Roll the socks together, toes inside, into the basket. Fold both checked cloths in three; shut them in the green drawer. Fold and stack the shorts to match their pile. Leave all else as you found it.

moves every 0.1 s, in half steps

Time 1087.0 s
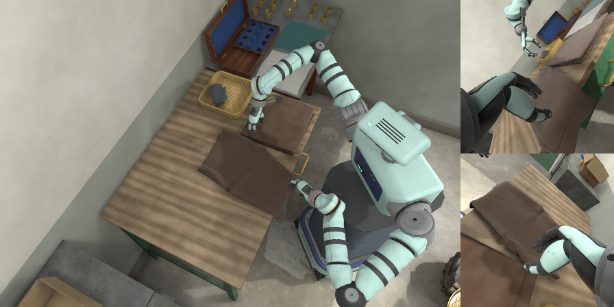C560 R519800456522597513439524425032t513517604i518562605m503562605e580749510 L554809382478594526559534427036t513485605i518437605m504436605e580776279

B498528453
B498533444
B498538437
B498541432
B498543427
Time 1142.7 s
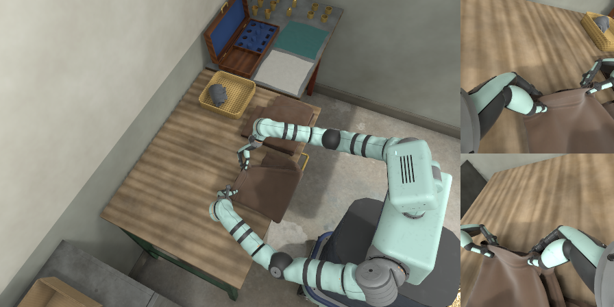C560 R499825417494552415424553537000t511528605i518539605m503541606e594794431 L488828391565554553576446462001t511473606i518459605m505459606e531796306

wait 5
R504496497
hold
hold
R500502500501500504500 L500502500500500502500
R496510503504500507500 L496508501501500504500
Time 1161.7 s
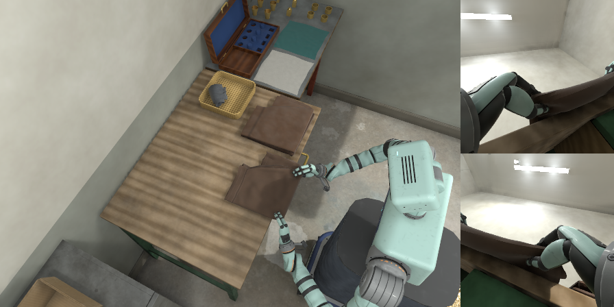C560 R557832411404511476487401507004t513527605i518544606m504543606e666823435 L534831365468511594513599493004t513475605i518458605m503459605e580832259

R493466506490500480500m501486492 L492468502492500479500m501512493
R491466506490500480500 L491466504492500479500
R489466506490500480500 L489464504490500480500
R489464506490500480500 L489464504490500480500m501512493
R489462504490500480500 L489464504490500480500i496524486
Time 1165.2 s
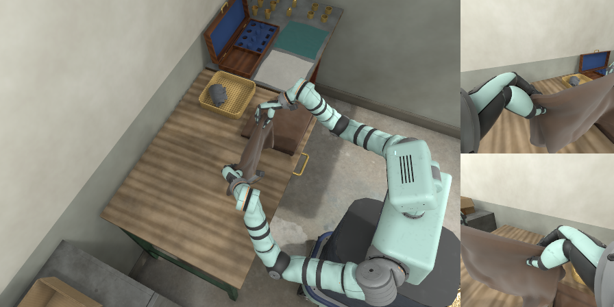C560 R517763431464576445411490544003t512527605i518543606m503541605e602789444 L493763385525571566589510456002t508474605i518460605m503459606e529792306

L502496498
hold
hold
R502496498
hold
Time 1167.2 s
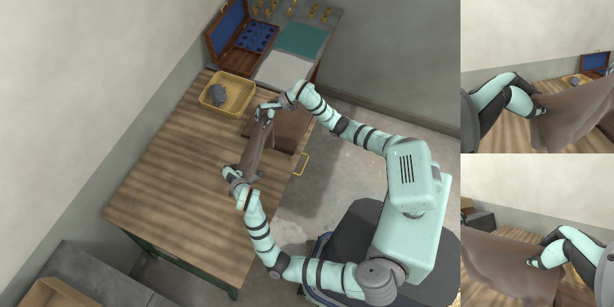C560 R517763431464576446411489544003t512527605i518543606m503541605e602789444 L493763385525571566589510456002t508474605i518460605m503459606e529792306

hold
hold
hold
hold
hold
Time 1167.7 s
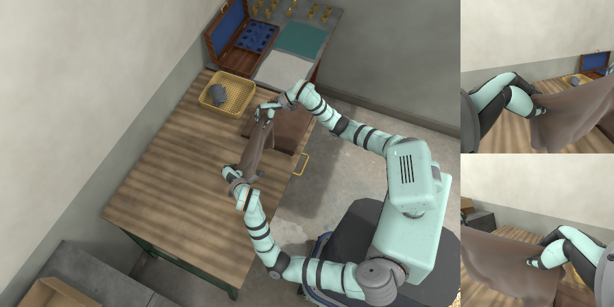C560 R517763431464576446411489544003t512527605i518543606m503541605e602789444 L493763385525571566589510456002t508474605i518460605m503459606e529792306

hold
hold
hold
hold
hold
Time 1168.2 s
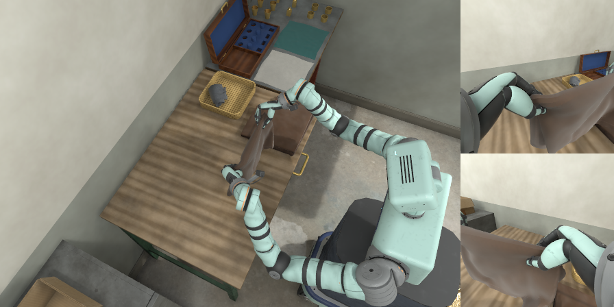C560 R517763431464576446411489544003t512527605i518543606m503541605e602789444 L493763385525571566589510456002t508474605i518460605m503459606e529792306

hold
hold
hold
hold
hold
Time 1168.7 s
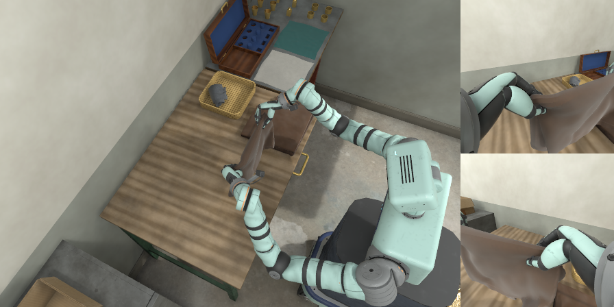C560 R517763431464576446411489544003t512527605i518543606m503541605e602789444 L493763385525571566589510456002t508474605i518460605m503459606e529792306

B500499500
B501493500
B503483500
B505473501
B506463501
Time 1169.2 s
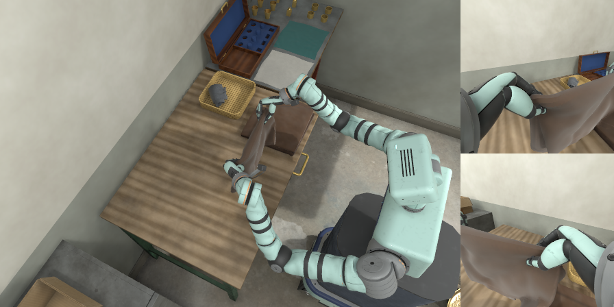C560 R519763438464576446411489544003t512527605i518543606m503541605e604789451 L496763392525570567589510456002t508474605i518460605m503459606e531792313

B507453501
B508446501
B509441501
B510438501
B510436501
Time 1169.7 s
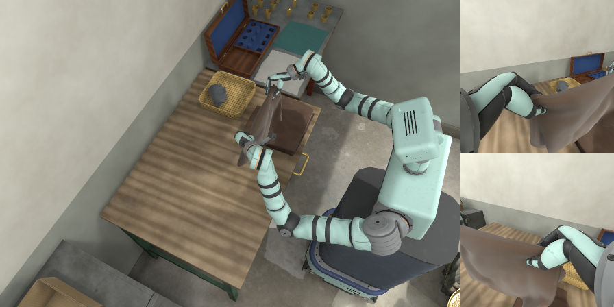C560 R529763469464576446411489543003t512527605i518543606m503541605e613789479 L506763423524571567589510456002t508474605i518460605m503459606e541792341

B509437501
B509440501
B509444501
B508450501
B506459501
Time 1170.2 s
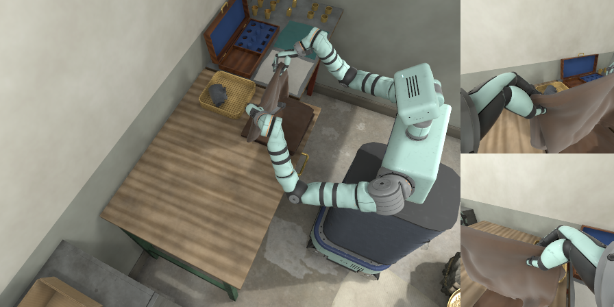C560 R538763497465576445410489543003t512527605i518543606m503541605e622789510 L515763451524571566590510457002t508474605i518460605m503459606e551792372

B505468501
B503478500
B501490500
hold
hold
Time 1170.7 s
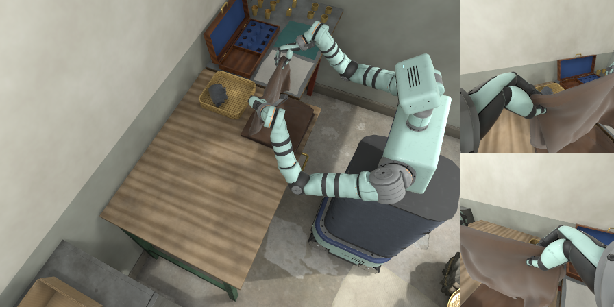C560 R541763506465576445410489543003t512527605i518543606m503541605e625789520 L518763459524571567590510457002t508474605i518460605m503459606e554793381

hold
hold
R505498503
hold
hold
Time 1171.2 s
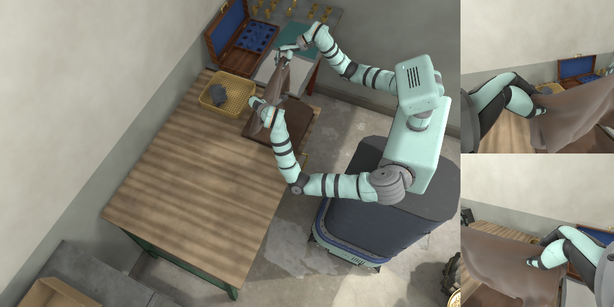C560 R541763506465576445410489543003t512527605i518543606m503541605e625789520 L518763460524571567590510457002t508474605i518460605m503459607e554792381

hold
hold
hold
hold
hold
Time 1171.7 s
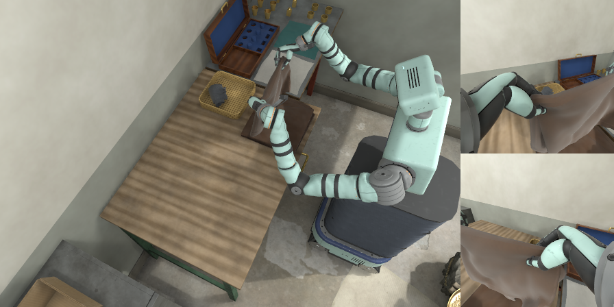C560 R540763506465576445410489543003t512527605i518543606m503541605e625789520 L518763460524571567590510457002t508474605i518460605m503459607e554792381

hold
hold
hold
hold
hold
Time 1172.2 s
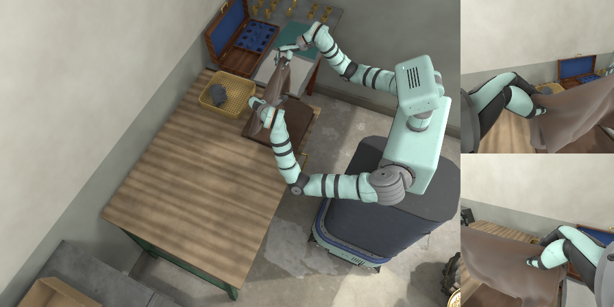C560 R540763506465576445410489543003t512527605i518543606m503541605e625789520 L518763460524571567590510457002t508474605i518460605m503459607e554792381

hold
hold
hold
hold
hold
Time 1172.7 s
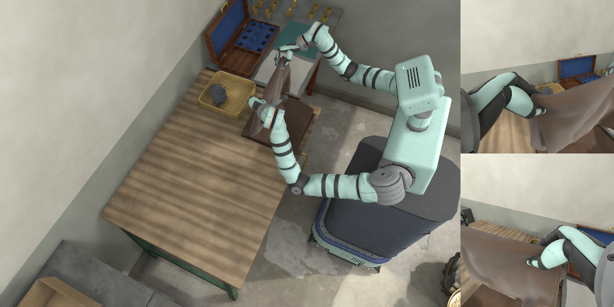C560 R540763506465576445410489543003t512527605i518543606m503541605e625789520 L518763460524571567590510457002t508474605i518460605m503459607e554792381

hold
hold
hold
hold
hold
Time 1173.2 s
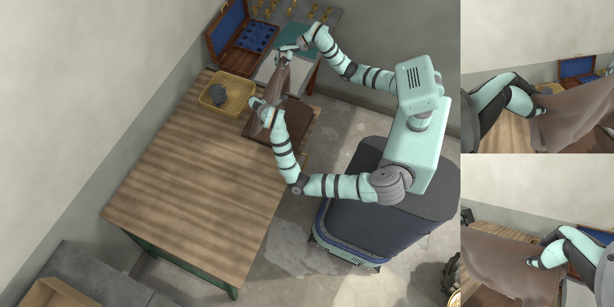C560 R540763506465576445410489543003t512527605i518543606m503541605e625789520 L518763460524571567590510457002t508474605i518460605m503459607e554792381

hold
hold
hold
hold
hold
hold
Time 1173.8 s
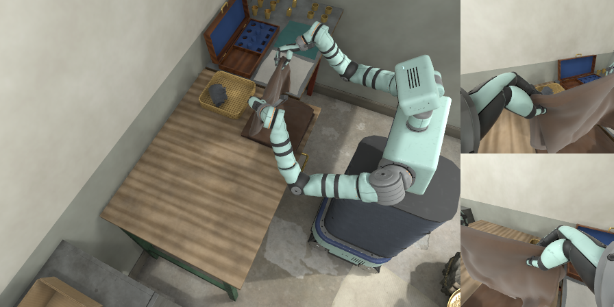C560 R540763506465576445410489543003t512527605i518543606m503541605e625789520 L518763460524571567590510457002t508474605i518460605m503459607e554792381

hold
hold
R500496502498500500500 L500492502498500500500
R497498507495502503500 L495488507495502503500
R496500511493502504500 L492486512493502504500
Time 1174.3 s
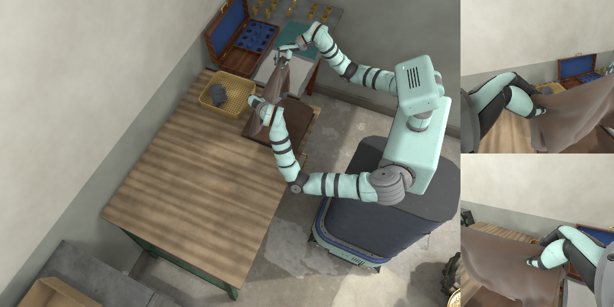C560 R540763507463574444411489544003t512527605i518543606m503541605e625790519 L517762461524573565589510456002t508474604i518460605m503459607e554791382

R495502513490502502500 L491482516491502504500
R495504515489504504500 L492480520489504504500
R494504518489504504500 L490478521489504504500
R494504518489504504500 L490478521489502506500
R493502516489504504500 L488478521489502506500
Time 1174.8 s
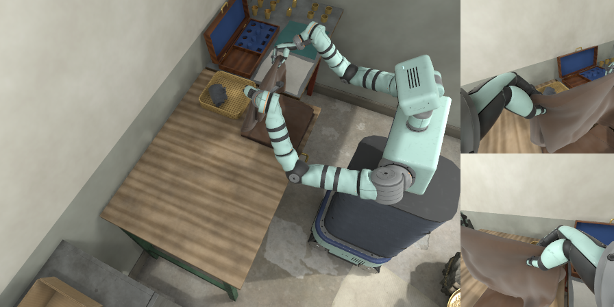C560 R537765511460567438412491547003t512527605i518543606m503541605e626792518 L513758466522579556588509453002t508474604i518460605m503459607e552780388

R493504516489504504500 L488478521489504504500
R493504516489504504500 L490478521489504504500
R493502516489504504500 L490478521489502506500
R495502513489504504500 L492480518491502506500
R496500509493502504500 L494484511493502504500
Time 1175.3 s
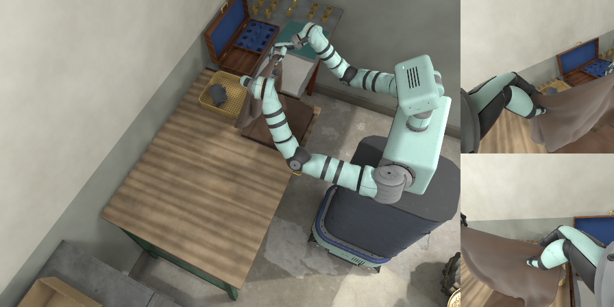C560 R534767516455557432414493551003t512527605i518543606m503541605e626794517 L509754473521586546586507449002t508474604i518460605m503459607e552768394

R497500507495502503500 L497486507495502503500
hold
L502494498
hold
L501494496500500500500
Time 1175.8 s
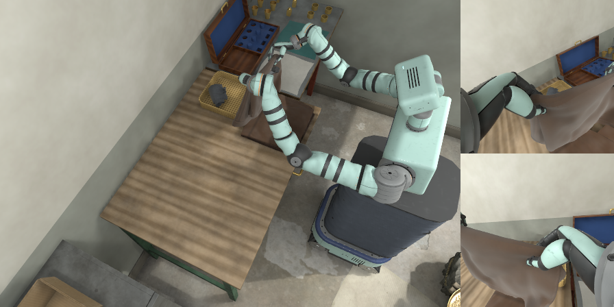C560 R534767516453556431415493552003t512527605i518543606m503541605e626795517 L509753474520587544585507448002t508474604i518460605m503459607e552765396

hold
hold
hold
hold
hold
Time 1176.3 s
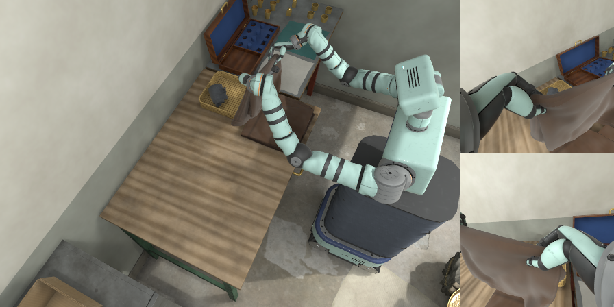C560 R534767517453556431415493552003t512527605i518543606m503541605e626795517 L508753474520587544585507448002t508474604i518460605m503459607e552764396

hold
hold
hold
hold
hold
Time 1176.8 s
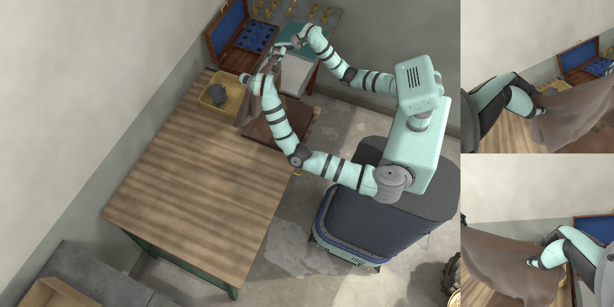C560 R534767517453556431415493552003t512527605i518543606m503541605e626795517 L508753474520587544585507448002t508474604i518460605m503459607e552764396

hold
hold
hold
hold
hold
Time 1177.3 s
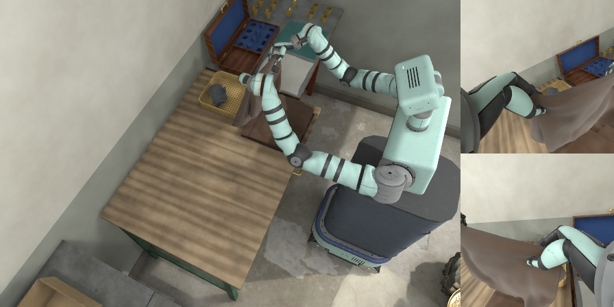C560 R534767517453556431415493552003t512527605i518543606m503541605e626795517 L508753474520587544585507448002t508474604i518460605m503459607e552764396

hold
hold
R501494504502500500500 L502500502502500500500
R500494510506500501500 L503506505506500501500
R499494516510498500500 L502510512510498500500
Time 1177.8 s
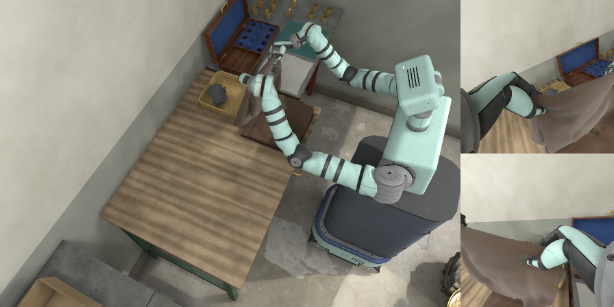C560 R533767518453558433415491552003t512527605i518543606m503541605e626794517 L508754475519586547585509449002t508474604i518460605m503459607e552766396

R499494523512498499500 L501514516512498499500
R498494527515498501500 L502516518515498501500
R498492527515498501500 L502518518515498501500
R498492527515498501500 L502518520515498501500
R499494527515498501500 L502518520516498501500
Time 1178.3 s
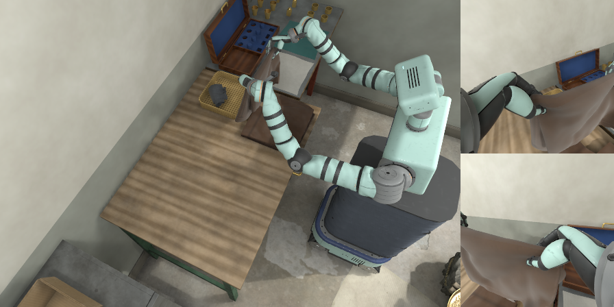C560 R532767527455566440414484548003t512527605i518543606m503541605e625789519 L508760482518579559587516452002t508474604i518460605m503459607e554774396

R499494527515500501500 L500518520516500501500
R498492527516500501500 L500518520515500501500
R497492525515498501500 L502518518515498501500
R498494521513498501500 L501514516515498501500
R499494516511500502500 L501510512511498502500
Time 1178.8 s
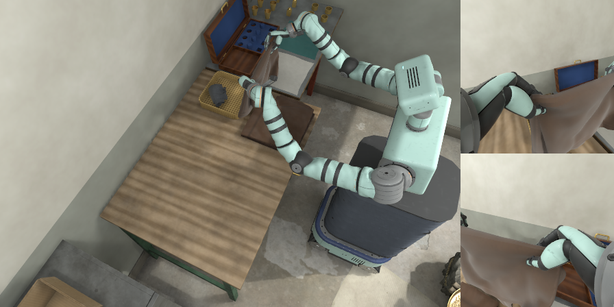C560 R531766534455573448413477544003t512527605i518543606m503541605e624784521 L507765489516571569587523456002t508474604i518460605m503459607e556781397

R501494512508500500500 L502506508508498500500
R503494505 L504502501
R504494499502500500500
L501496496
hold
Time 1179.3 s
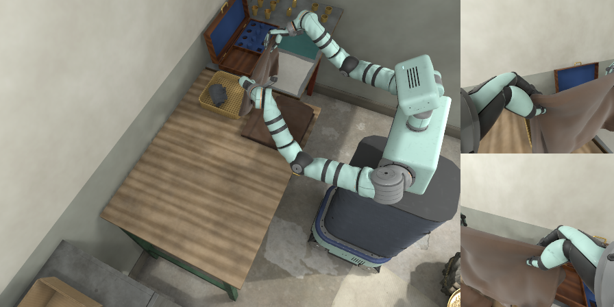C560 R530766536455574450413476543003t512527605i518543606m503541605e624783521 L507766490516569571587524457002t508474604i518460605m503459607e557783398

R502496498
hold
hold
hold
hold
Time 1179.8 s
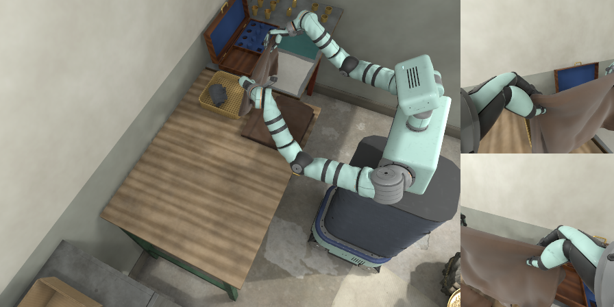C560 R530766536455574450413476543003t512527605i518543606m503541605e624783521 L507766490516569571587524457002t508474604i518460605m503459607e557783398

hold
hold
hold
hold
hold
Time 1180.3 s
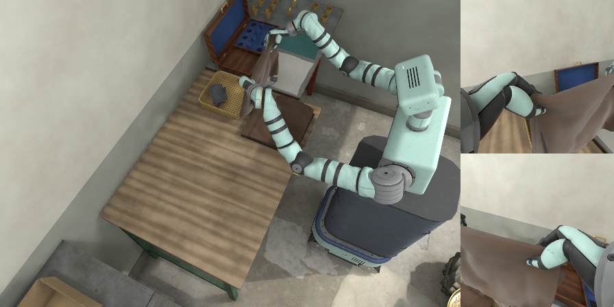C560 R530766536455574450413476543003t512527605i518543606m503541605e624783521 L507766490516569571587524457002t508474604i518460605m503459607e557783398

hold
hold
hold
hold
hold
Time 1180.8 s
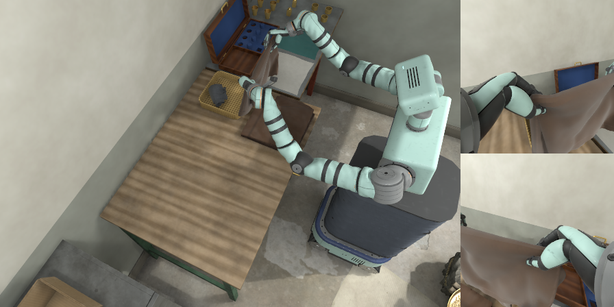C560 R530766536455574450413476543003t512527605i518543606m503541605e624783521 L507766490516569571587524457002t508474604i518460605m503459607e557783398

hold
hold
hold
hold
hold
hold
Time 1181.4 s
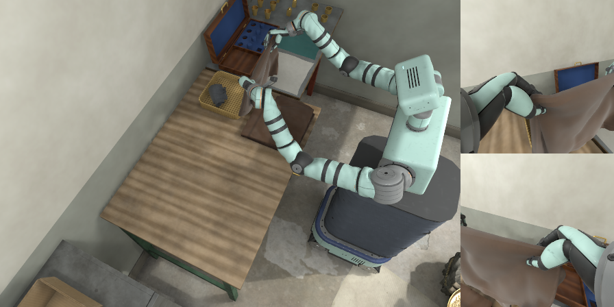C560 R530766536455574450413476543003t512527605i518543606m503541605e624783521 L507766490516569571587524457002t508474604i518460605m503459607e557783398

hold
hold
hold
hold
hold
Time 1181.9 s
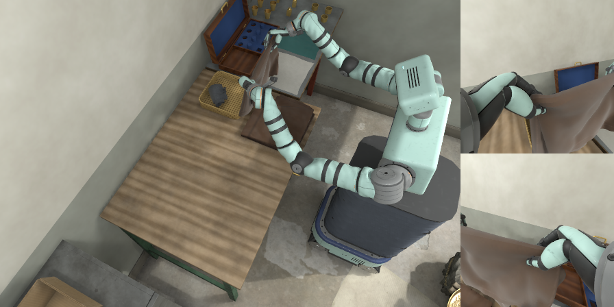C560 R530766536455574450413476543003t512527605i518543606m503541605e624783521 L507766490516569571587524457002t508474604i518460605m503459607e557783398

R502500498 L501500496
R500506498 L499508496
R500512498 L500514498
R500516500 L500516498
R500518500 L500518498
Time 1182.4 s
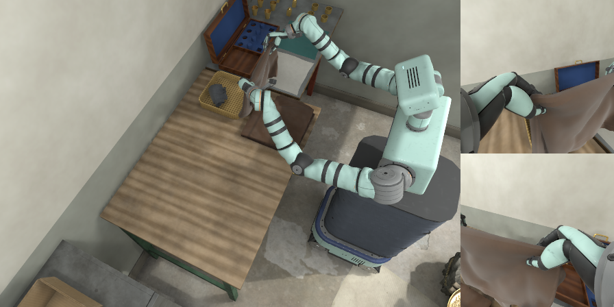C560 R530770536455574450413476543003t512527605i518543606m503541605e624785521 L507770490516569571587524457002t508474604i518460605m503459607e557784397

R502520498 L502520498
R504518497 L503520495500500502500
R505516497500500502500e498516490 L503516495
R509516494503500504500 L509516492503502504500
R514516491503500504500 L514516489503502505500
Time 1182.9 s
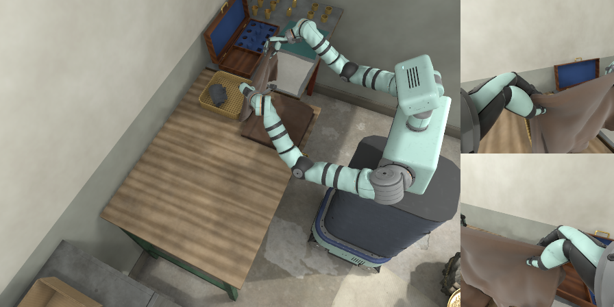C560 R530777536454574451414474543003t512527605i518543606m503541605e626790519 L508777490515569571586526457002t508474604i518460605m503459607e559789396

R518514488503500505500 L518514488503500505500
R522512487503500505500 L522512487503500504500
R522512489501500506500 L522514487503500505500
R520512490501498506500 L520514488504500507500
R518514488503498505500 L518514488503502505500
